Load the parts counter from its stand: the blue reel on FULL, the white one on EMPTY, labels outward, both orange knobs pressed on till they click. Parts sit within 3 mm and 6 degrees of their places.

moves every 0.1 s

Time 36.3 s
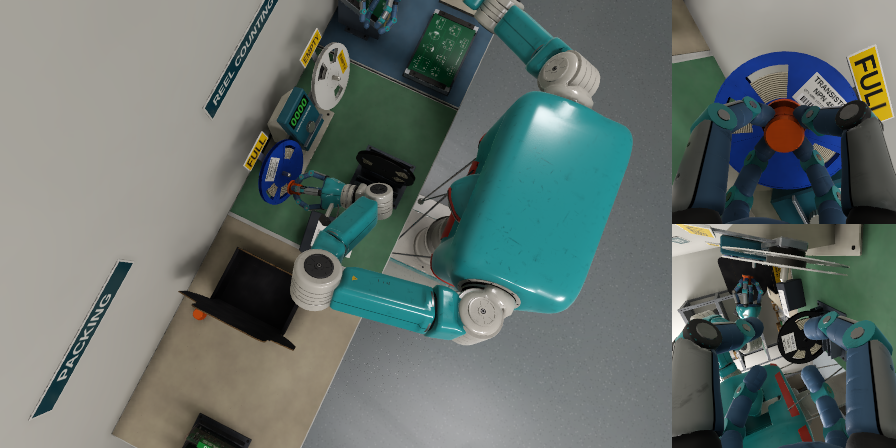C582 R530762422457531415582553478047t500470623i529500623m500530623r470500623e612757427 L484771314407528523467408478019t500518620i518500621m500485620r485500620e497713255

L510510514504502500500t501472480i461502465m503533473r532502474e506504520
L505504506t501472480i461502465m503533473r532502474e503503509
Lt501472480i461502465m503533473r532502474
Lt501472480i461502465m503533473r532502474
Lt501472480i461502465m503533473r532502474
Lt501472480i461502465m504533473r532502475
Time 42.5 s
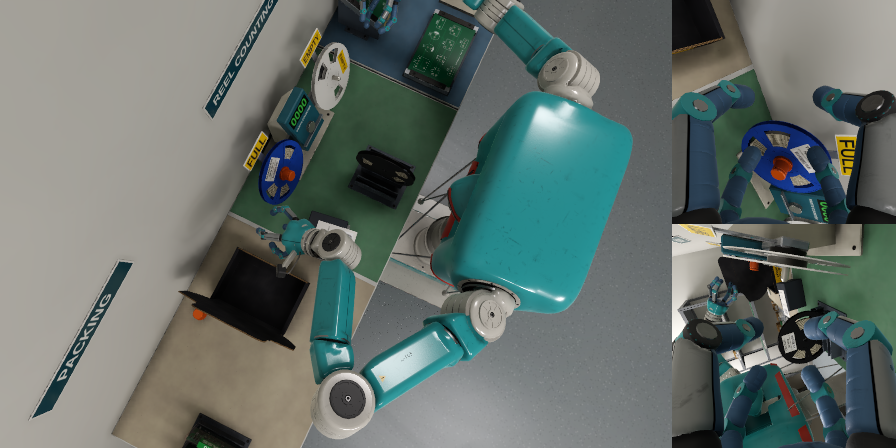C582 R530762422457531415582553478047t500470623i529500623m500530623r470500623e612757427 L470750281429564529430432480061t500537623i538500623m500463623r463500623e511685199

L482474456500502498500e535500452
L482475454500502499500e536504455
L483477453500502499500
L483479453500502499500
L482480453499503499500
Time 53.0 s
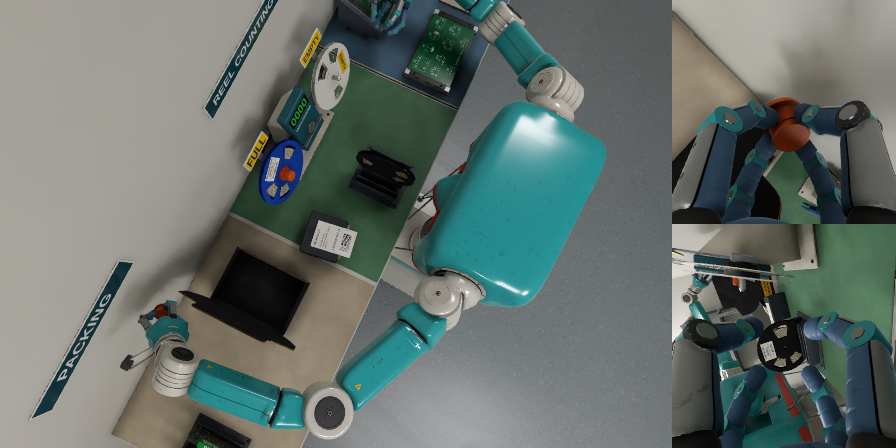C582 R539778431449532420579553470047t500470623i529500623m500530623r470500623e620774428 L410748236456580542420444521020t500519622i514500621m500486621r481500621e502718191

L521457522497504506500i464502469m499535470r540501467
L523460522496504505500i464502469m499535470r540502466e510484496
L520469518497502504500i464502469m499535470r540502466
L515479513498501503500i464502469m499535470r540502466
L509490506i464502469m499535470r540502466
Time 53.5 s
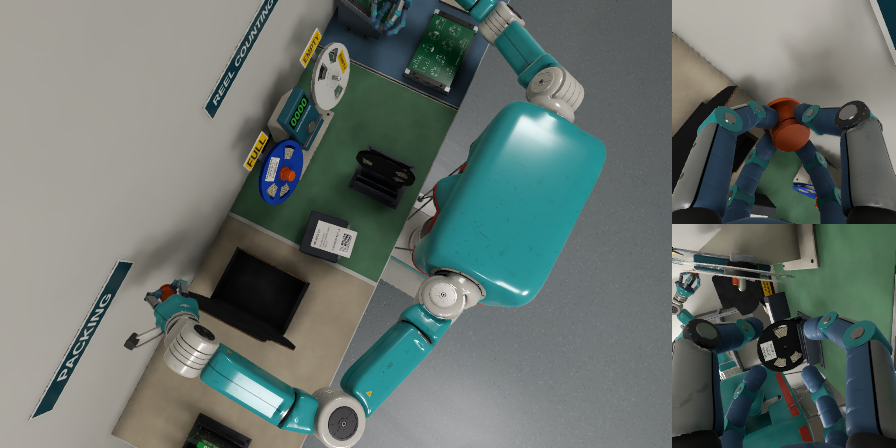C582 R539778431449531420579553470047t500470623i529500623m500530623r470500623e620774428 L420730246451578539426439529020t500519622i514500621m500486621r481500621e506711190

Lt500469477i464502469m499535470r540502466
L501498500i464502469m499535470r540502466
Li464502469m499535470r540502465
Li464502469m499535470r540502465
Li464502469m499535470r540502465
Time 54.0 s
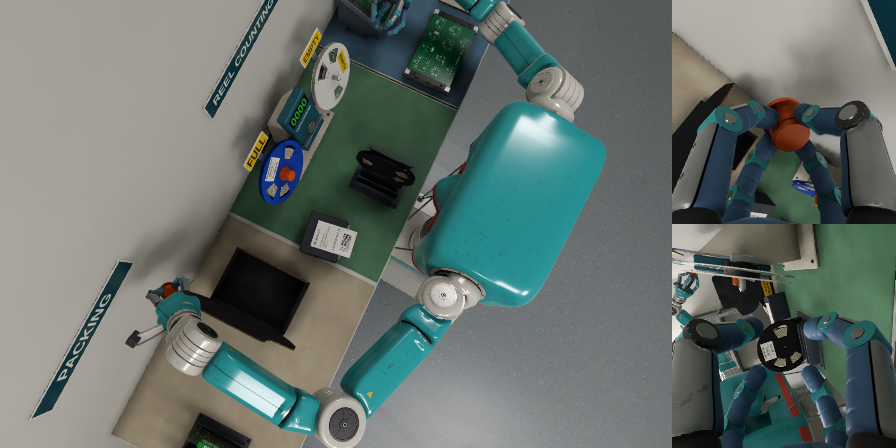C582 R539778431449532420579553470047t500470623i529500623m500530623r470500623e620774428 L421729246451578539426439529020t500519622i514500621m500486621r481500621e506711190

Li464502470m499535471r540502466 B496500496
Li464502469m498535471r540502465 B484500484
Li464502469m498535471r540502465 B469501468
R506496498 L505496498i464502469m498535471r540502465 B456501454
Li464502469m498535471r540502465 B451500448
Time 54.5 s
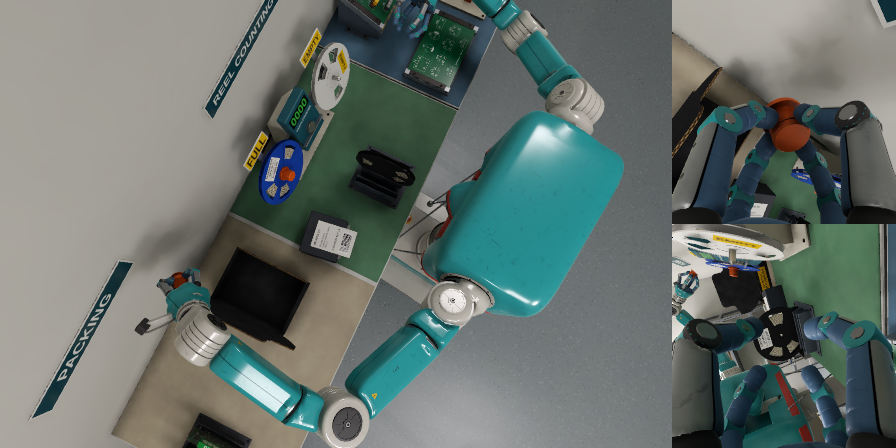C582 R559778429443532424577553465046t500470623i529500623m500530623r470500623e640774419 L427729252454578543429439534020t500519621i514500621m500486621r481500621e509711190

Lt500469476i464503470m498535471r540502465 B452499445
R499500501 L499500502i464503470m498534472r540502465 B460498447
Lt500469477i464503470m498534472r540502465 B473497456
Li464503470m498534472r540502465
L498501502i465503470m498534472r540502464
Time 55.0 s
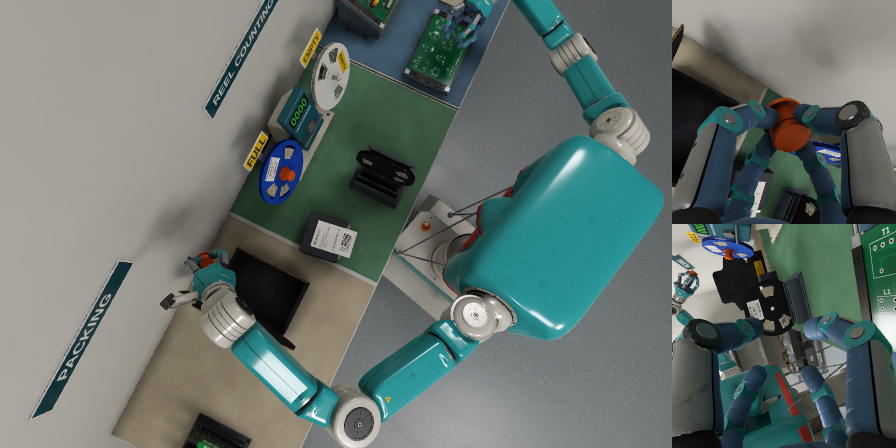C582 R590777423434532431572554456046t500470623i529500623m500530623r470500623e669774405 L439729264459577548433438542020t500519621i514500621m500486621r481500621e511711193

L498500501499500500500i465503470m498534472r540502464
R499497497 L500498495i465503470m498534472r540502464
L503496495i465503470m498534472r540502464
Li465503470m498534472r540502464
Li465503470m498534472r540503464
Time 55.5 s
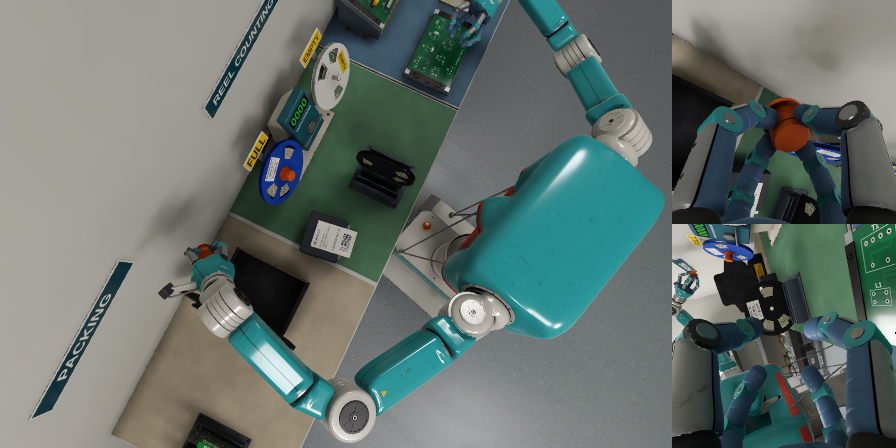C582 R591778424434531432571553455046t500470623i529500623m500530623r470500623e670774404 L438729266460578548434439544020t500519621i514500621m500486621r481500621e510711194

Li465503470m498534472r540503464
Li465503471m498534473r540503464
Li465503471m498534473r540503464
L502500502i465503471m498534473r540503464 B500500500
L508502510499502503500i465503471m498534473r540503464
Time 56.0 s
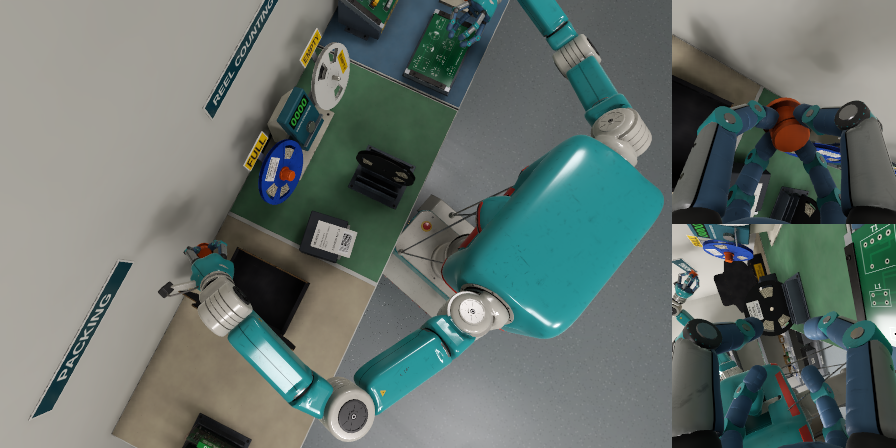C582 R591778424434532432572553455046t500470623i529500623m500530623r470500623e670774404 L438729267460578548434439544020t500519621i514500621m500486621r481500621e510711194

L516505519498504505500i465503471m498534473r540503464
L523509531498507508500t500469476i465503471m498534473r540503464
L527513540497508510500i465503471m498534473r540503463
L530514542497508510500i465503471m498534473r540503463
L531513542497509510500i465503471m498534473r540503464
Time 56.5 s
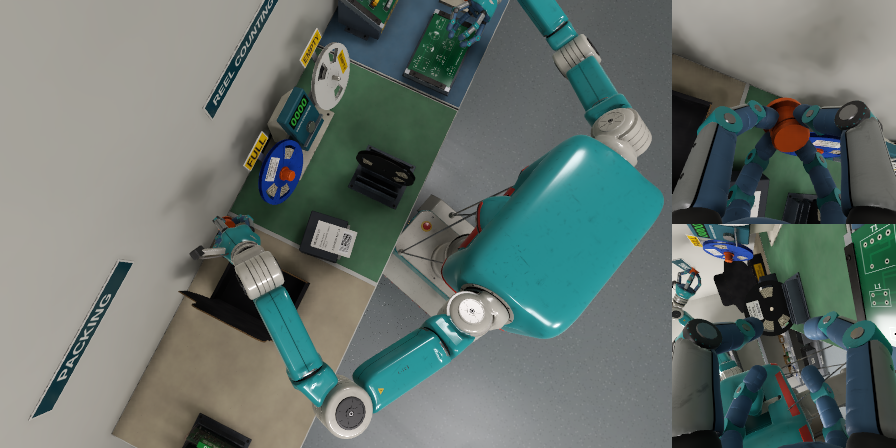C582 R591778424434532432572553455046t500470623i529500623m500530623r470500623e670774404 L450735284454574550449432554020t500519621i514500621m500486621r481500621e509712195

L531514543496509510500i465503471m498533473r540503465
L530514542496508510500i465503471m498533473r540503464
L530513542496508511500i465503471m498533474r540503464e488504525
L530513542496508511500i465504471m498533474r540503464e488503528
L531514542496508511500i465504471m498533474r540503464
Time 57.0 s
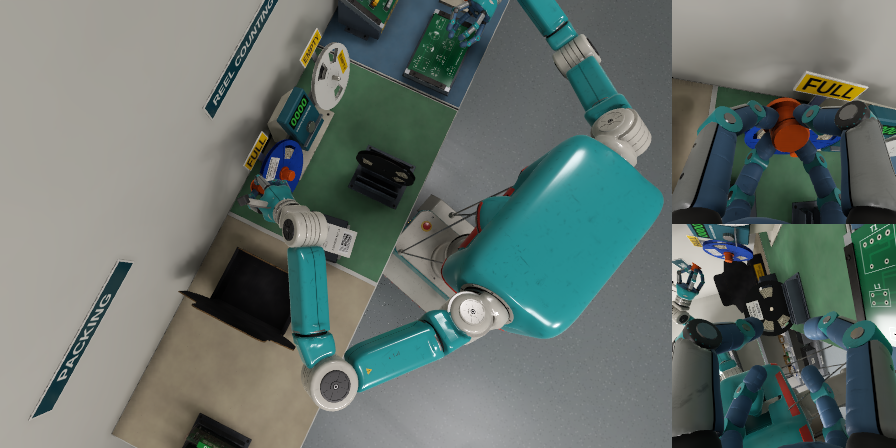C582 R591778424434532432572553455046t500470623i529500623m500530623r470500623e670775404 L466743308448568552473429565020t500519621i514500621m500486621r481500621e502714208

L530514542496507511500i465504471m498533474r540503464
L530514543496507511500i465504471m498533474r540503464
L530514542495507510500i465504471m498533474r540503464
L530514542495507511500i465504472m497533474r540503464
L529514541495507511500i465504472m497533474r540503464e498507548
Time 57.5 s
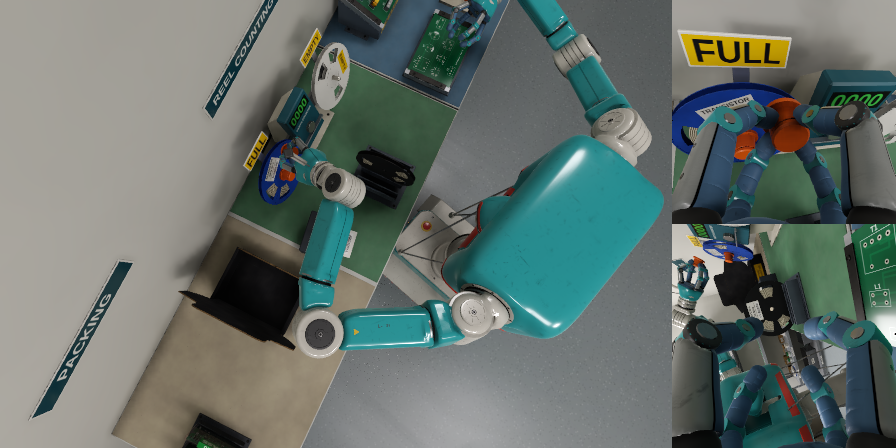C582 R591778424434532432571553455046t500470623i529500623m500530623r470500623e670774404 L480751329443562554494432573020t500519621i514500621m500486621r481500621e497720231

L530514541495506511500i465504472m497533475r540503464e502504550
L530513541495506511500i465504472m497533475r540503464
L531514542494506511500i465504472m497533475r540503464
L530515542494506511500i465504472m497533475r540503464
L530514542495506511500i465504472m497533475r540503464
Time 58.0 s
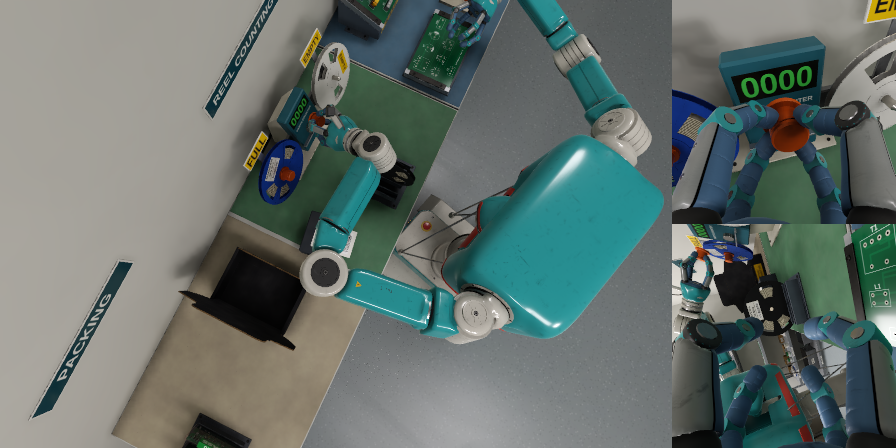C582 R591778424434532432572553455046t500470623i529500623m500530623r470500623e670774404 L498760354437554555519442579020t500519621i514500621m500486621r481500621e501723259

L530514541495506511500i465504472m497533475r540503464
L530514541494505511500i465504472m497533475r540503464
L530514542494505511500i465504472m497533475r540503464
L530515542494505511500i465504472m497533475r540503464
L528514538494505511500i465504472m497533475r540503464
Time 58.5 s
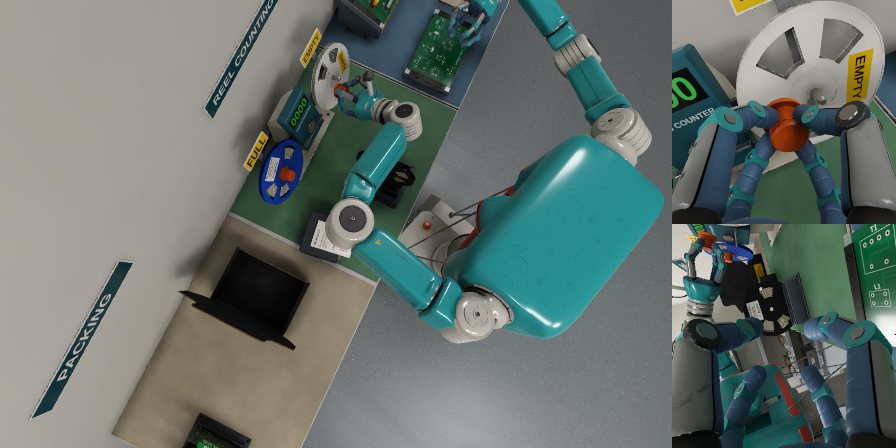C582 R591778424434532432571553455046t500470623i529500623m500530623r470500623e670774404 L514768377432547556537457582020t500519621i514500621m500486622r481500621e515729285

L522510530495504508500i465504472m497533475r540503464
L515506520497503505500i465504472m497533475r540503464
L507502509i465504472m497533475r540503464
Li465504472m497533475r540503464
Li466504472m497533475r540503464
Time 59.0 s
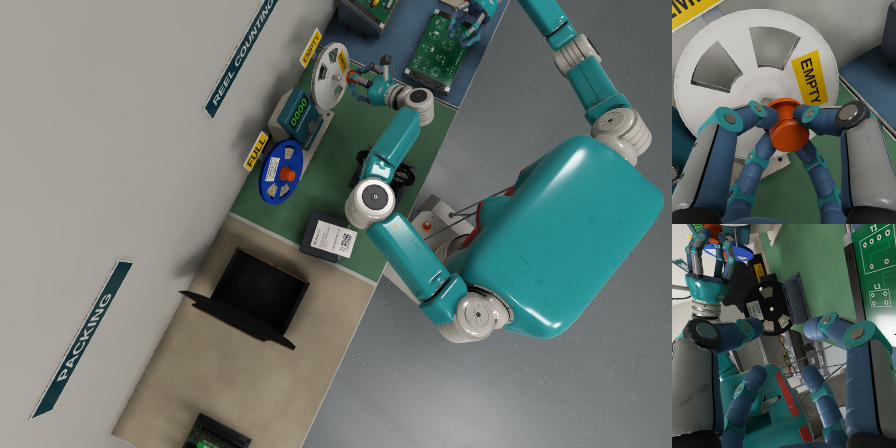C582 R591778424434532432572553455046t500470623i529500623m500530623r470500623e670774404 L520772387430544557544465582020t500519621i514500621m500486622r481500621e525731294

L501498499i466504472m497533475r540503464
L500499499500500501500i466504472m497532475r540503463
L498500498499500502500i466504472m497532475r540503463
L495502497497500502500t499469476i466504472m497532476r540504464
L493503497496500503500i466504472m497532476r540504464
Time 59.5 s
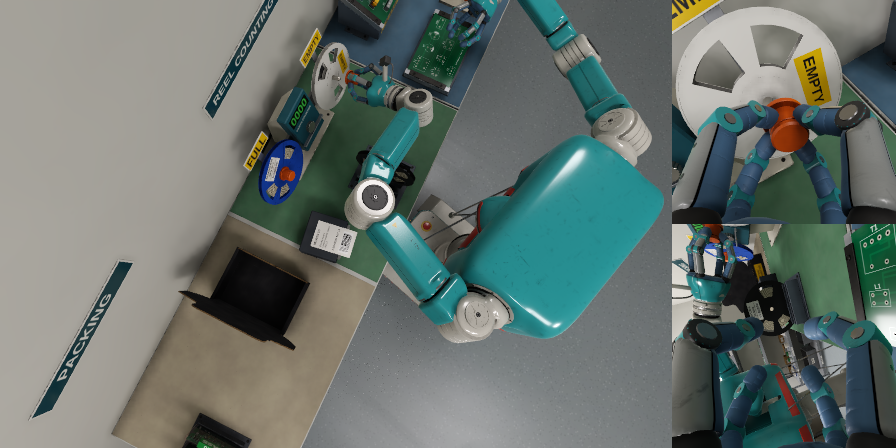C582 R591778424434531432571553455046t500470623i529500623m500530623r470500623e670774404 L519773387429544556545467583020t500519621i514500621m500486622r481500621e524731294

L491504497496500503500i466504472m497532476r540504464
L491503499i466504472m497532476r540504464
L490503502499499501500i466504472m497532476r540504464
L490503504i466505472m497532475r540504463
L491503504i466505472m497532475r540504463
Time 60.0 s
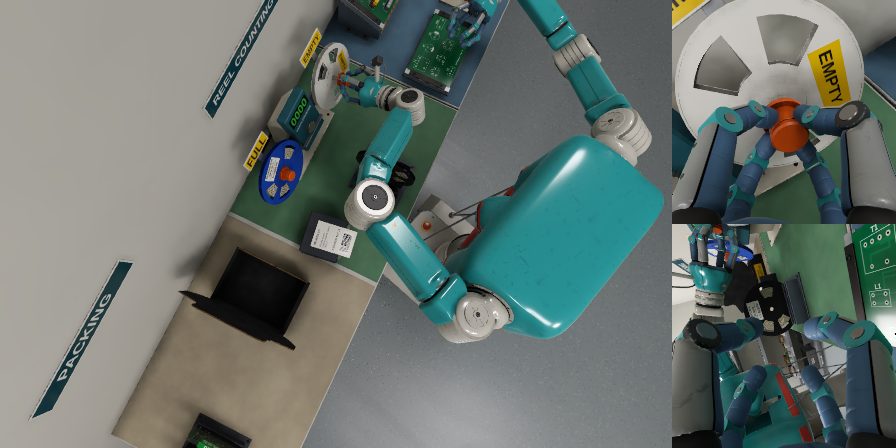C582 R591778424434532432571553455046t500470623i529500623m500530623r470500623e670774404 L514775387427543553545472585020t500519621i514500621m500486622r481500621e525732294

L490503504i466505473m497532476r540504464
L489503505i466505472m497532476r540504464
L488503506i466505472m497532476r540504463
L489503505t499469475i466505472m497532476r540504463
L488503504i466505473m497532476r539504465
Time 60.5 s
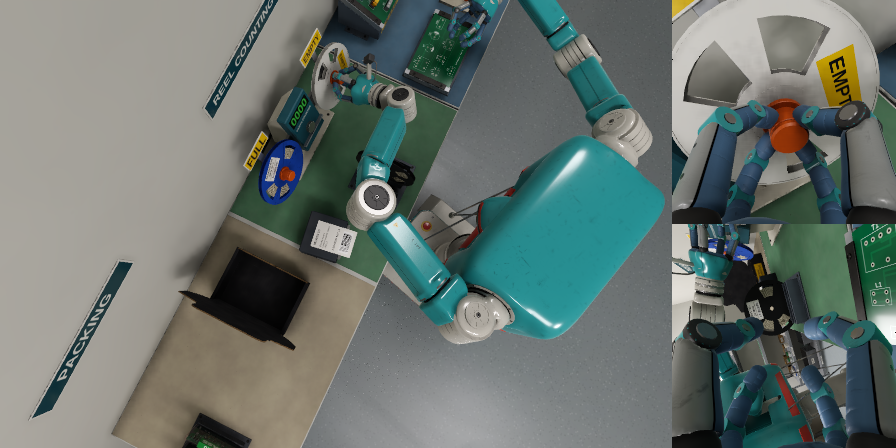C582 R591777424434532432571554455046t500470623i529500623m500530623r470500623e670774404 L509777389428543554546472584019t500518621i514500621m500485622r482500620e525734294

L486504505i466505473m497532476r539504465
Lt500472480i463500465m500538465r538500469
hold
hold
L489503504e502495501
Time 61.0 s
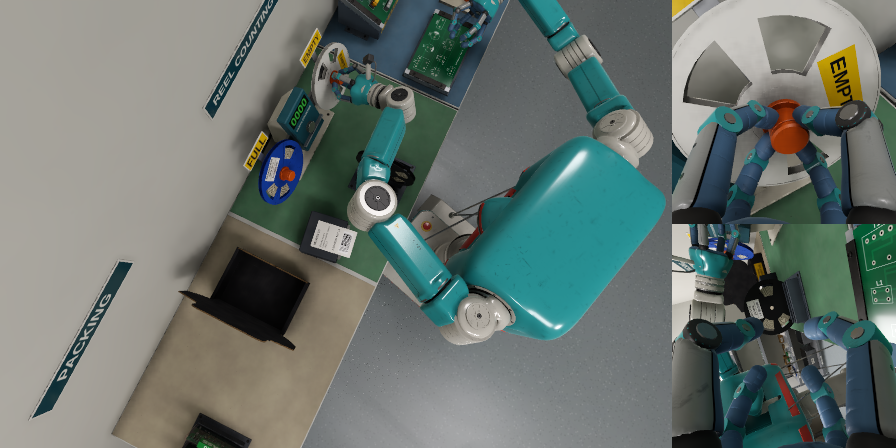C582 R592777423434532432571554455046t500470623i529500623m500530623r470500623e670774404 L509777389428543554546472584019t500518620i514500621m500486621r481500620e525735294

L492502503e502493501
L496500501e501493500
L500498499e501494501
L503497498e501495501
L504497498e500496499
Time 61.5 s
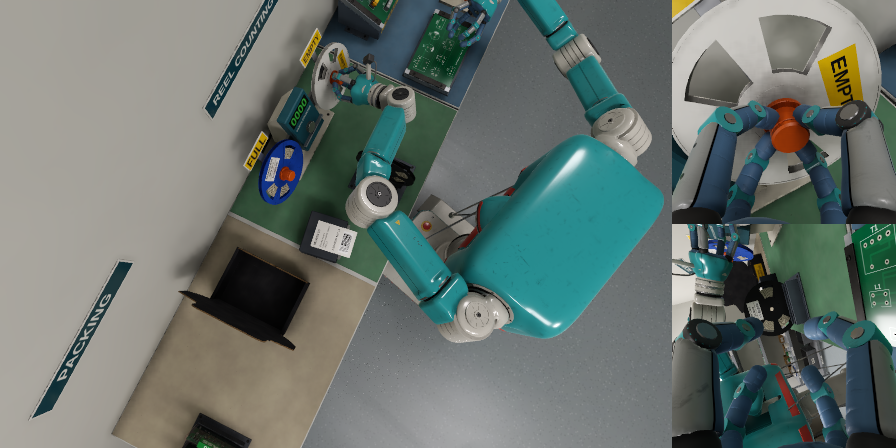C582 R591778424434531432571553455046t500470623i529500623m500530623r470500623e670774404 L509777389427543553545472585019t500519621i514500621m500486621r481500621e526731295

L504497498
hold
hold
hold
Lt500477486i470500476m500530476r532500478
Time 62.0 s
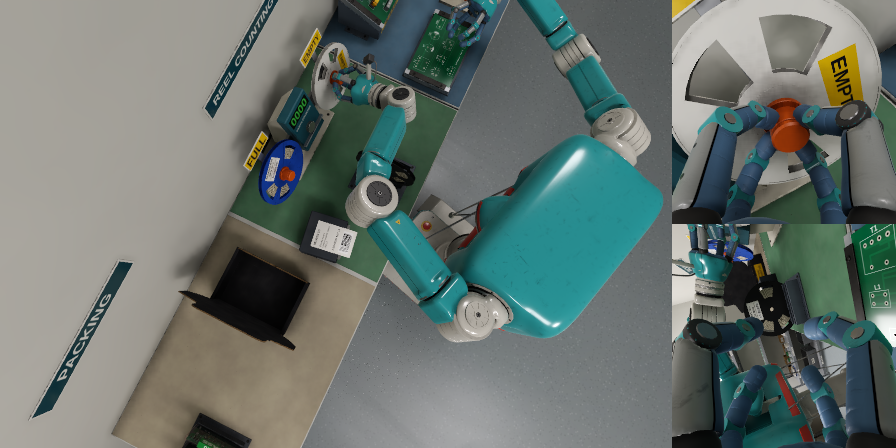C582 R591778424434531432572553455046t500470623i529500623m500530623r470500623e670775404 L509777389427543553545472585019t500519621i514500621m500486621r481500621e526730295

Lt500492496i488500494m500512494r513500495
Lt500501500i501500500m500499500r500500501
Lt500502500i502500500m500498500r499500500
Lt500502499i502500499m500497499r498500499
Lt500503499i503500499m500497499r497500499
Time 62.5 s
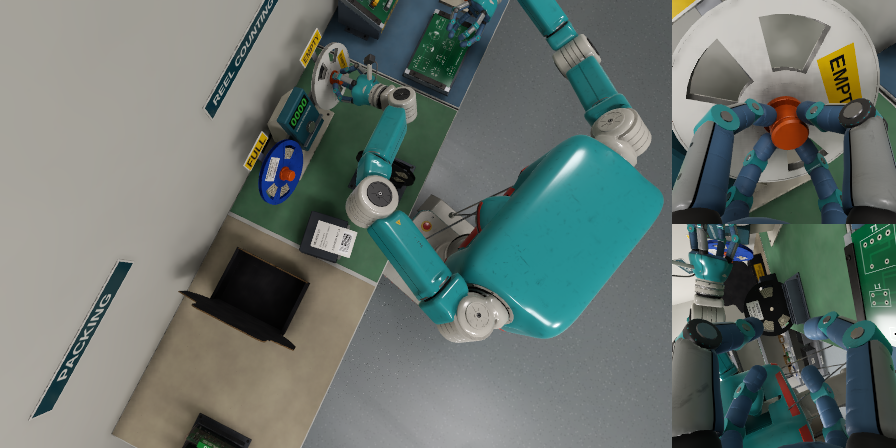C582 R591778424434532432572553455046t500470623i529500623m500530623r470500623e670775404 L510777389428544553545472585026t500522621i517500622m500483622r478500622e526730295

Lt500514501i518500501m500483501r486500501
Lt500516502i519500502m500481502r482500501
Lt500510501i516500501m500484501r487500501
Lt500504501
Li504500500m500496500
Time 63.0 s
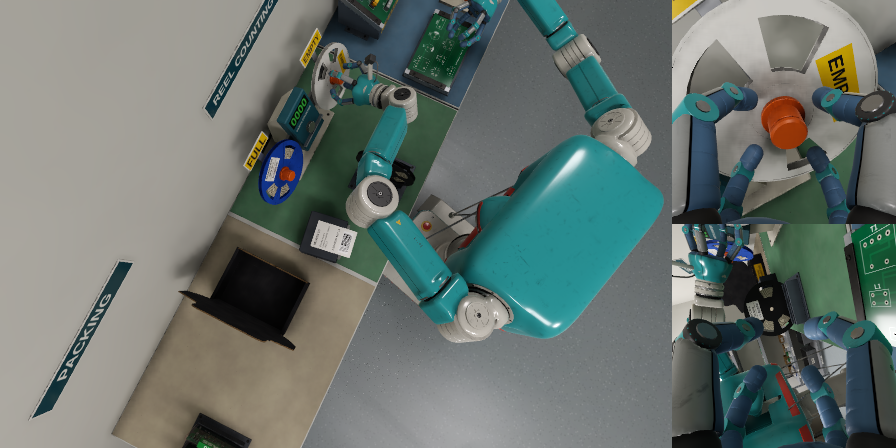C582 R591778424434532432572553455046t500470623i529500623m500530623r470500623e670774404 L510777389428544553546472584059t500537623i536500623m500465623r463500623e526730295

Lm500498500
hold
L500499500
L500499499
L504497497
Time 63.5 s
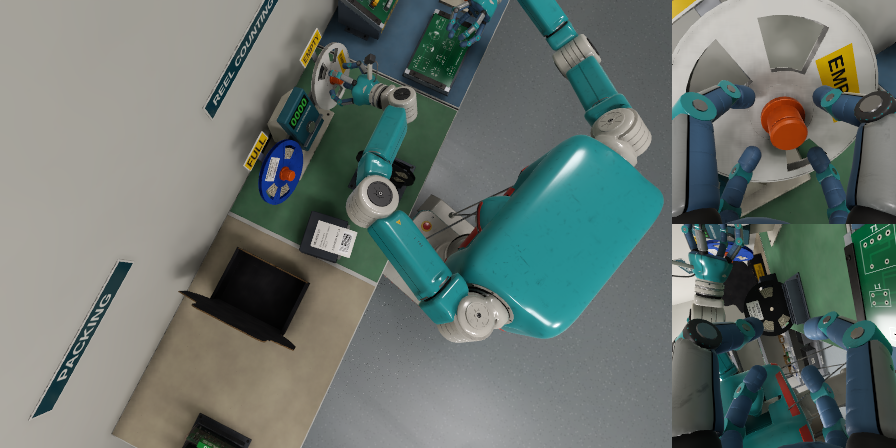C582 R591778424434531432571553455046t500470623i529500623m500530623r470500623e670775404 L510777389428544554546472584061t500537623i537500623m500463623r462500623e526730295

L510493493
L518489489
L525486484
L530483477
L532481472
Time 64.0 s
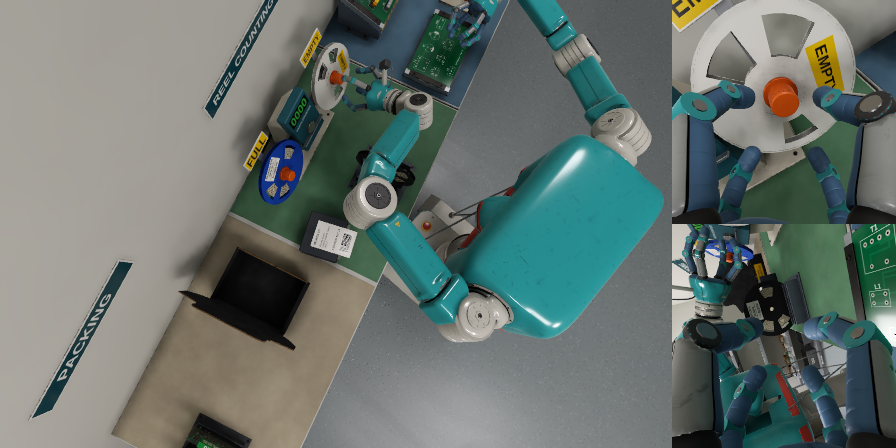C582 R591778424434531432572553455046t500470623i529500623m500530623r470500623e670775404 L520771382428543554546472584061t500537623i537500623m500463623r462500623e524725293

L527483475
L519487481
L510492490
hold
hold
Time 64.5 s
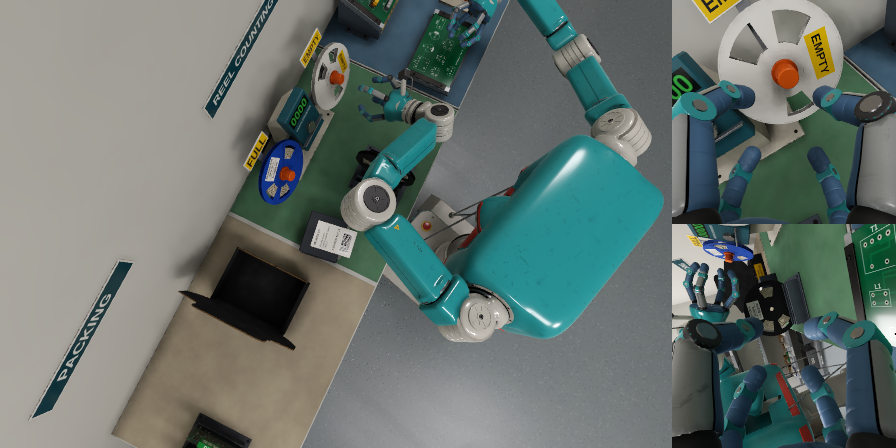C582 R591778424434531432571553455046t500470623i529500623m500530623r470500623e670775404 L529766374428543554546472584061t500537623i537500623m500463623r462500623e523720291

hold
hold
hold
hold
hold
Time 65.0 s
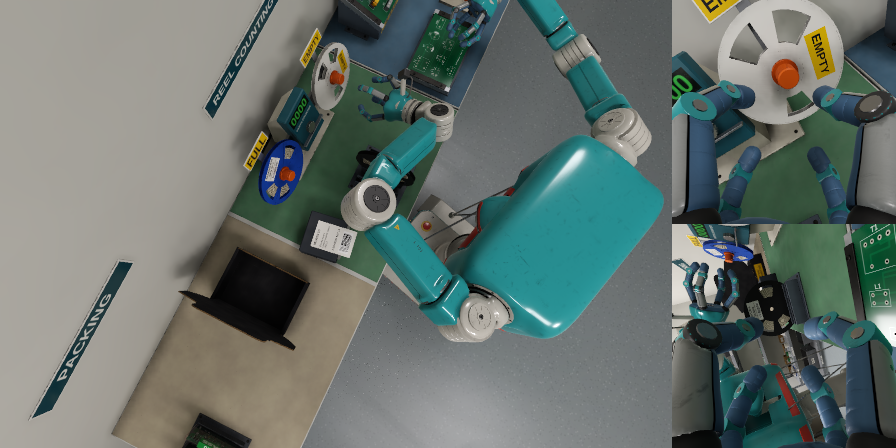C582 R591778424434532432571553455046t500470623i529500623m500530623r470500623e670775404 L529766374428543553546472584061t500537623i537500623m500463623r462500623e523720292

hold
hold
hold
hold
hold
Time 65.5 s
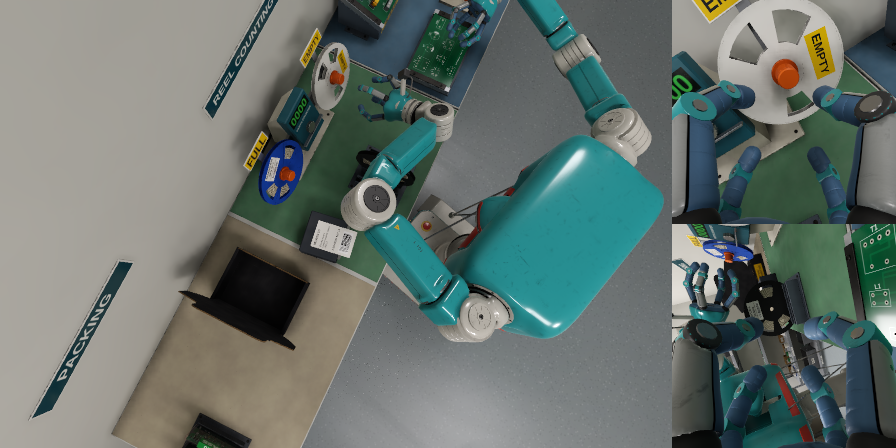C582 R591778424434532432571553455046t500470623i529500623m500530623r470500623e670775404 L528766374428543553545472585061t500537623i537500623m500463623r462500623e523720292

hold
hold
hold
hold
hold
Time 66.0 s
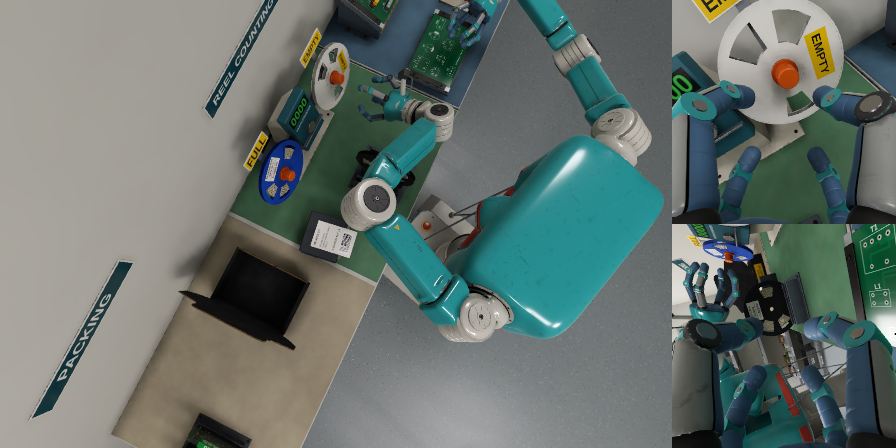C582 R591778424434532432571553455046t500470623i529500623m500530623r470500623e670775404 L529766374428543553546472585061t500537623i537500623m500463623r462500623e523720292

done
